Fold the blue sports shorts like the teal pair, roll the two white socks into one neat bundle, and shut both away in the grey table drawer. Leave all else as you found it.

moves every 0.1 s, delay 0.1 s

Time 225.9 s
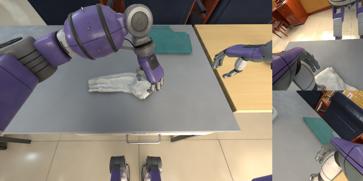C560 R588585327501600500460500591037t515521624i521572625m504573625r488572621e623501245 L514593313488598513432482571045t515483624i521424625m504423625r487423622e437550304 E500560

L510516491496500497500
L506518495497500497500
L502520498498500497500
L500517500
L499512501499500499500
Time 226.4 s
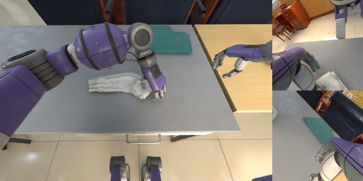C560 R588585327501600500460500591037t515521624i521572625m504573625r488572621e623501245 L516602311492599509432488572045t515483624i521424625m504423625r487423622e438557301 E500560

L499506501
hold
L500500500
hold
Lt500497500i500503500m500503500r500504500
L499500501t500495500i500505500m500505500r500506500
L498500502i500505500m500505500
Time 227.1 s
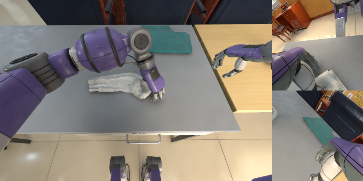C560 R588585327501600500460500591037t515521624i521572625m504573625r488572621e623501245 L516604311492599508432489572040t515481624i521426625m504426625r487427622e438558301 E500560

L498500503t500496500i500505500m500505500r500506500
L498500503t500496500i500505500m500505500r500506500
L498501502i500505500m500505500r500506500
L498500502t500496500i500505500m500505500r500506499
L497500502498500498500t500496500i500505500m500505500r500506499
